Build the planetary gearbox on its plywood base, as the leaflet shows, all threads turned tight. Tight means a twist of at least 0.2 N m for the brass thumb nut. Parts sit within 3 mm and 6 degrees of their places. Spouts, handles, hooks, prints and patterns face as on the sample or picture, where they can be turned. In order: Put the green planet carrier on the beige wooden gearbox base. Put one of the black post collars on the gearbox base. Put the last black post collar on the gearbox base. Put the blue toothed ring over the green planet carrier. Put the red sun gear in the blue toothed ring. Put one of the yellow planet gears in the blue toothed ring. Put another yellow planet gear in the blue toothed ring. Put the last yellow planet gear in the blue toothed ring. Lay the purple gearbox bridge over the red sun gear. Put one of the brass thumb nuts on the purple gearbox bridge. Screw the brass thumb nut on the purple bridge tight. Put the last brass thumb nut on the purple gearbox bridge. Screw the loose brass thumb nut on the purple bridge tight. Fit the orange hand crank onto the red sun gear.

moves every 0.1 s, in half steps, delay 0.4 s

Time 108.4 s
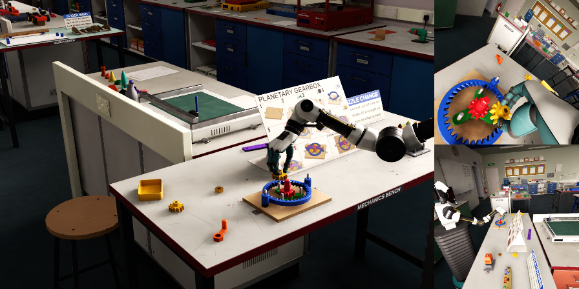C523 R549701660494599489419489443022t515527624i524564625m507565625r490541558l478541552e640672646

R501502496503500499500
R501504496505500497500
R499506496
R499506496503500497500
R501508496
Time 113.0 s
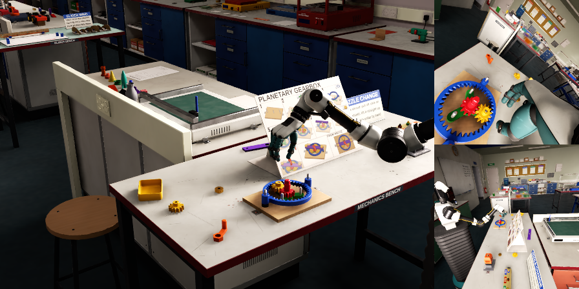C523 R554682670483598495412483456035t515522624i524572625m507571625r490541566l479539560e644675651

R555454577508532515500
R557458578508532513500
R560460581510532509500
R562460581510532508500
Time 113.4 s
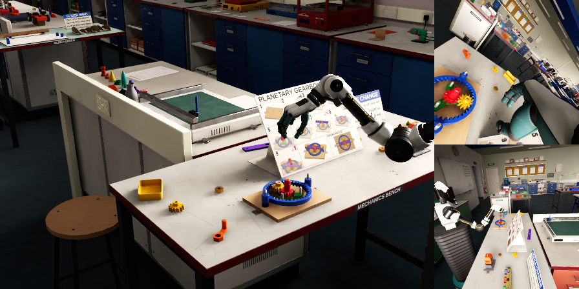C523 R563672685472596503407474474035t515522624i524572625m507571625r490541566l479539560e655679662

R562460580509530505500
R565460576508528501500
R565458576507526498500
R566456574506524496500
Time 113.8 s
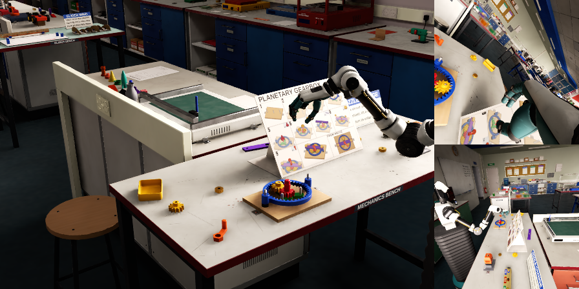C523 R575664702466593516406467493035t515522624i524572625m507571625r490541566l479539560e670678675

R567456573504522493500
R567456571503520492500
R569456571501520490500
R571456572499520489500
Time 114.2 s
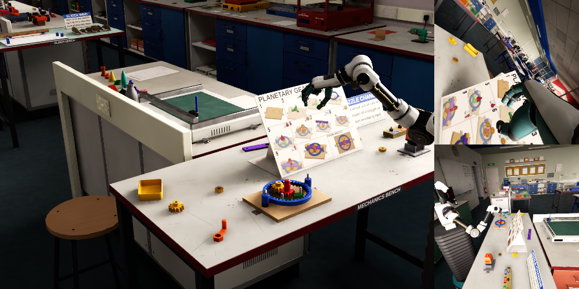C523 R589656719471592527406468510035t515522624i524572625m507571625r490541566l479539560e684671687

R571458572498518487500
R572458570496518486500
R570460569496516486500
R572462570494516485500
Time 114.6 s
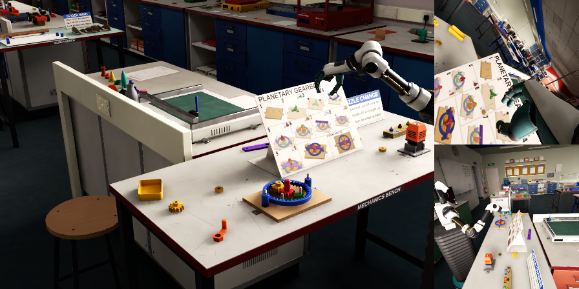C523 R605647737483594531407475525035t515522624i524572625m507571625r490541566l479539560e697656697

R574466571492516485500
R575470573490516484500
R575476573490516484500
R575486573489516484500
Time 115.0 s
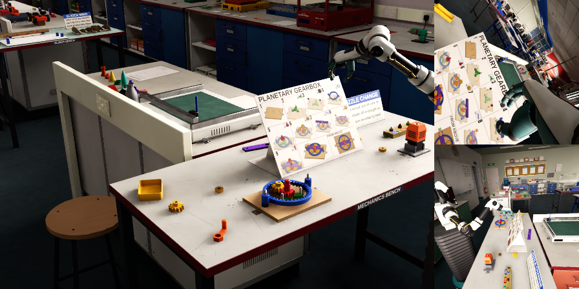C523 R619641750495596529408484535035t515522624i524572625m507571625r490541566l479539560e703645701

R575500571486518485500
R569526565485518489500
R560552560486516491500
R546576547489514494500
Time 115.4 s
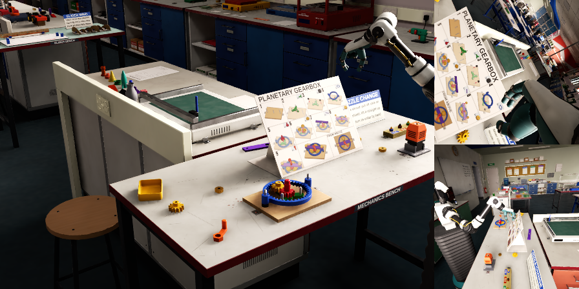C523 R635636766508597521412497547035t515522624i524572625m507571625r490541566l479539560e693641701

R529592533490512499500
R515602520492510504500
R505606510496508507500
R497606501497508508500
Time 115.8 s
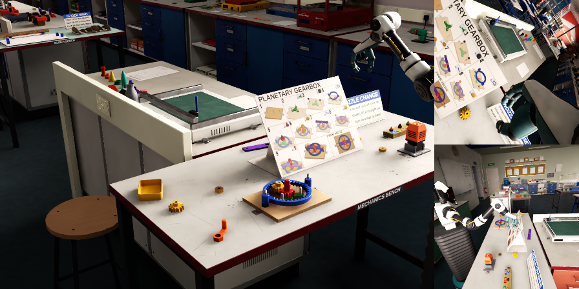C523 R649649779515599507418509557035t515522624i524572625m507571625r490541566l479539560e690638701

R495606496497506509500
R490604492498504512500
R488604492499504510500
R489598490499504510500
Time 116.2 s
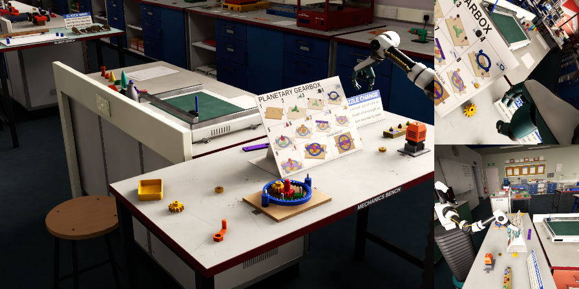C523 R649669782512599503421508561035t515522624i524572625m507571625r490541566l479539560e702643701

R489588490499504510500
R490570491
R490558491500502506500
R494538494
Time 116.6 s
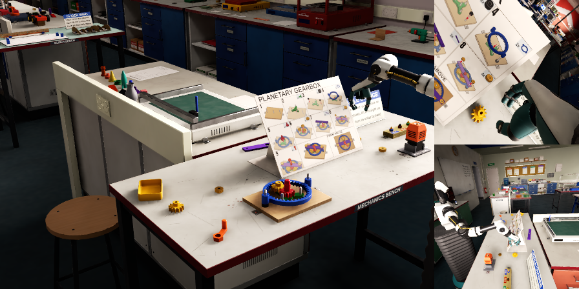C523 R647691781505600501422503563035t515522624i524572625m507571625r490541566l479539560e709648700

R498524493
R499508496
R500502494
hold
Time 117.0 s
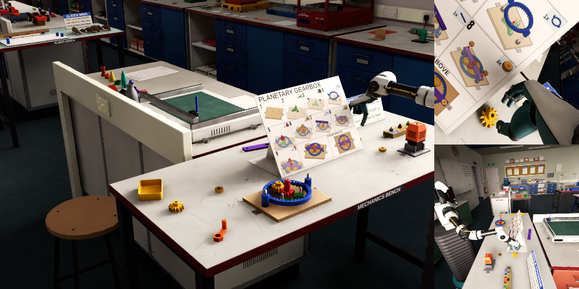C523 R645704781500600500423500564035t515522624i524572625m507571625r490541566l479539560e708655698

hold
hold
hold
R502494494499500502500
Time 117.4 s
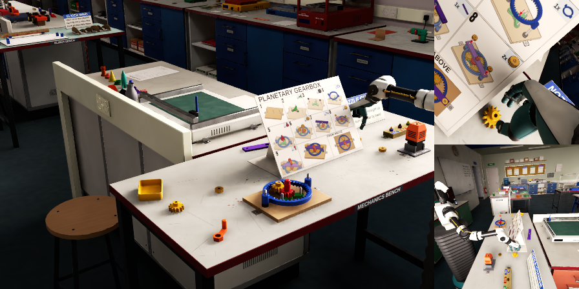C523 R644706780500600500423500564035t515522624i524572625m507571625r490541566l479539560e707656697

hold
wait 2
R502514494
R502532494
R502542494501500498500
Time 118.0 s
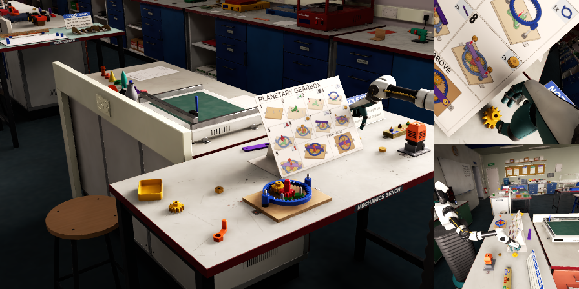C523 R644705780500600500423500564035t515522624i524572625m507571625r490541566l479539560e708655698

R501540496
R499530496
R500520494
R502508494
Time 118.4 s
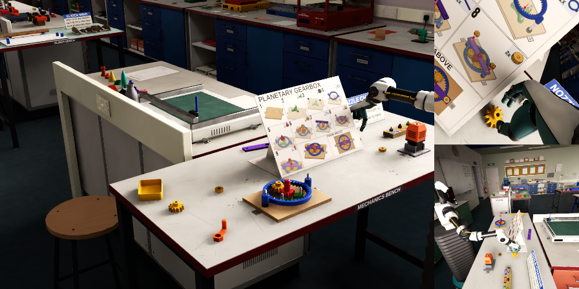C523 R644710780500600500423500564035t515522624i524572625m507571625r490541566l479539560e706658696

R502500494
hold
hold
hold
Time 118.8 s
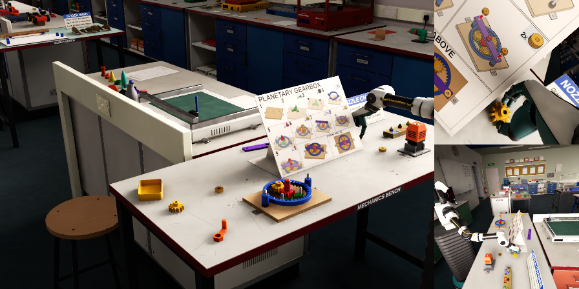C523 R644717780500600500423500564035t515522624i524572625m507571625r490541566l479539560e703661695

Rm499501501
Rt500512500i500489500m500489500
hold
Rt500503500i500491500m500488500
Rt501501499i499500499m500503500
Rt502505498i498499499m500503499r500500498l500500498
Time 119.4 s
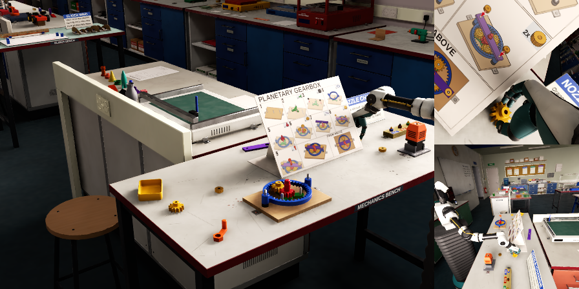C523 R644717780500600500423500564034t515522624i524571625m506571625r490541566l479539560e703661695

Rr500500497
Ri499498499l501500497
Rt501506499r500500497
Rt501506499i500496499m500499500r500500497l501501498
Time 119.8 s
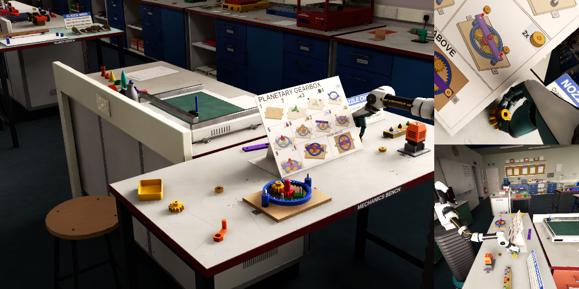C523 R644717780500600500423500564023t514527624i524566625m506564625r490541566l479539559e703661695

Rt501507499i500495499l500500498
Rr500500497l500500498
R501486496t502508498i499492498m500497499l500500498
R504468495r500500497l500501498
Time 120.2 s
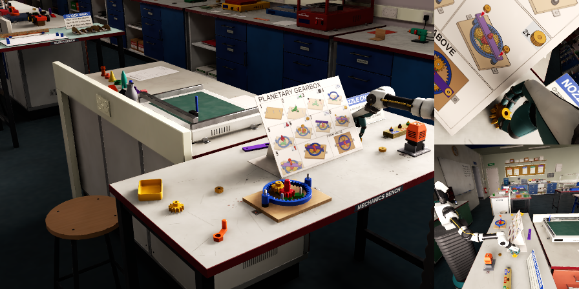C523 R644717780500600500423500564022t514530624i524568625m507564624r490541562l479540556e703661695

R513444494497498495500i499494499m499496499r500501497l500501498
R528426492492496487500t500506498m499495498l500501498
R536414487487492481500t499506499
R538408475485488476500r499501499l500501499
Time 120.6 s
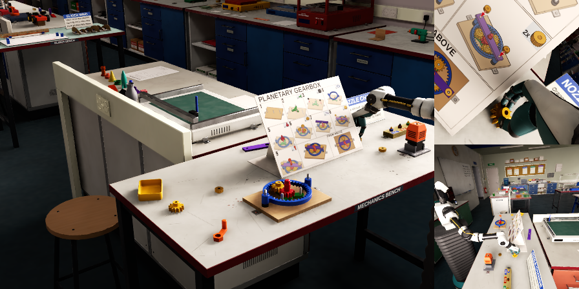C523 R644715780500600500423500564016t516532623i523562624m507564625r490540559l479540554e704660696

R530406459483482473500m500495499
R517410442486478472500
R495426425489476475500t499507498i500498500m500494499r500501499
R475442410492474479500
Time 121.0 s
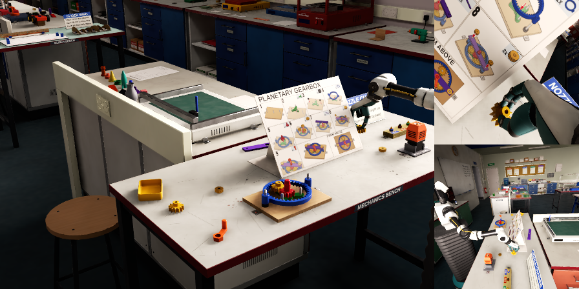C523 R650701778510599494421512561016t516532624i523562625m506564624r490541557l478541552e707651699

R461458403496474486500
R452470398499474491500
R447480398500474494500t499508498i500497500m500493498
R445486400501474496500
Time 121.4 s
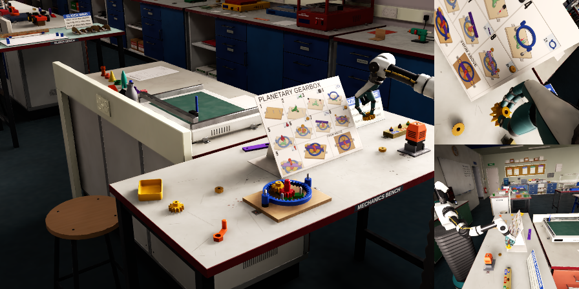C523 R652685767530595489417531546016t515532624i523562625m506563625r490542556l478542551e708646700

R441490398502474501500
R445492400501472503500
R449496399501470504500
R455498399502468507500
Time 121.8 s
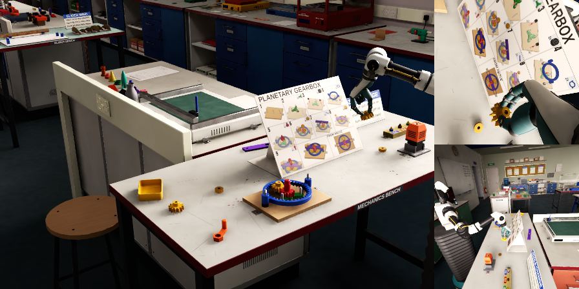C523 R642679747538592495412537530015t515532624i524561625m506563626r490543556l478542551e709647700

R463498401503470509500
R472498413501472511500
R479500430499476510500
R485500444499480508500
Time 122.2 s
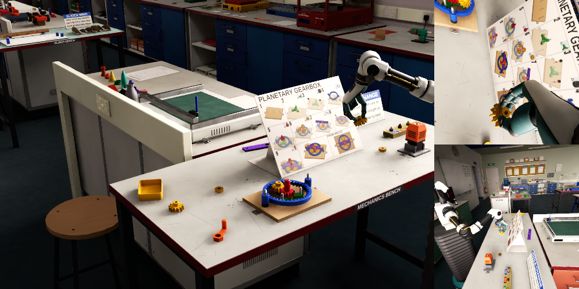C523 R630678724535593506407534509015t515532624i524560625m506563626r490543556l478542551e706654698

R489500463500488506500
hold
R497496495
hold
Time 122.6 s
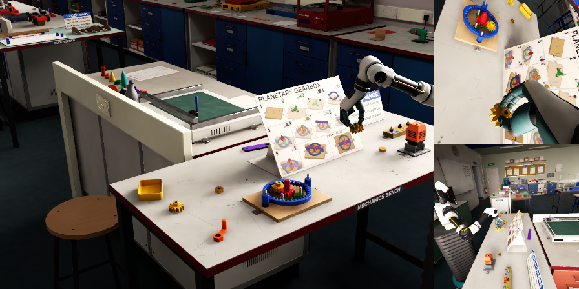C523 R625679709527595513404528492015t514532624i524560625m506563626r490543556l478542551e708654698

hold
hold
hold
R496498501
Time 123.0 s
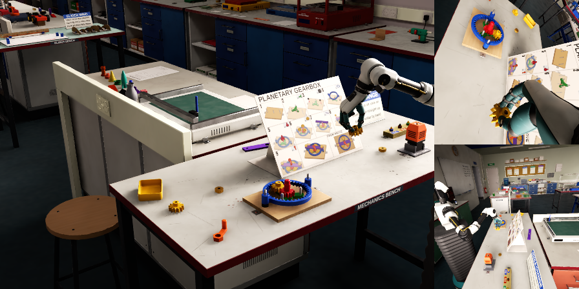C523 R624679707525596513404527490015t514532624i524560625m506563626r490543556l478542551e709654698

hold
hold
Rt498509498i499498499m500493497
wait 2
B502503498
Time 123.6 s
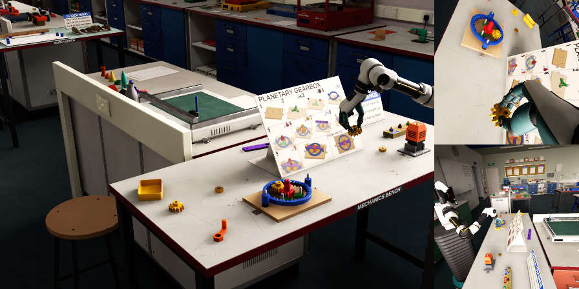C523 R623679708525596513404527490015t514532624i524560625m506563626r490543556l478542551e708655697

B505509495
B509516491
R494496492 B513522488
B516528484
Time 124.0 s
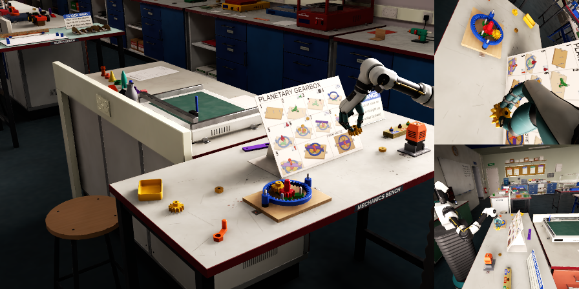C523 R624679708525596513404526491015t513531624i523560625m506563625r490543556l478542551e708656697

B520535480
Rt501509497i500499500 B523540477
B526544475
B528548472
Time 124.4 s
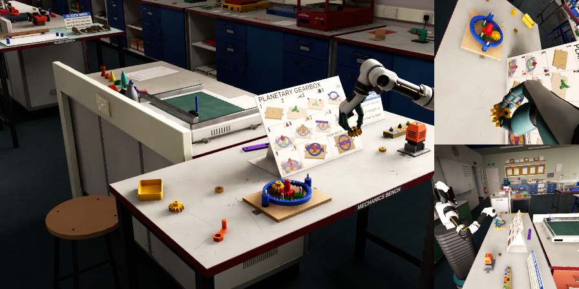C523 R621679703526596512404526494015t513531624i523560625m506563625r490543556l478542551e705656690

B531553469
B533555468
B535558467
B537560465
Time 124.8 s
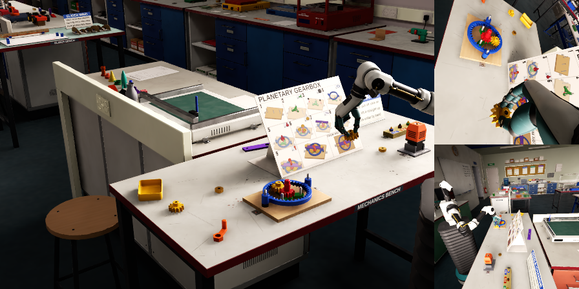C523 R616679693526596510404526501015t514532624i523560625m506563625r490543556l478542551e698655674

B538562464
B537562464
B538563463
B538563463
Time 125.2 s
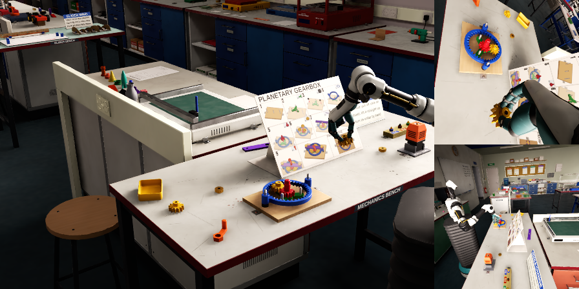C523 R605679679527596507404526512015t514532624i523560625m506563625r490543556l478542551e686655653

B537561465
B536560466
B534556467
B531553469
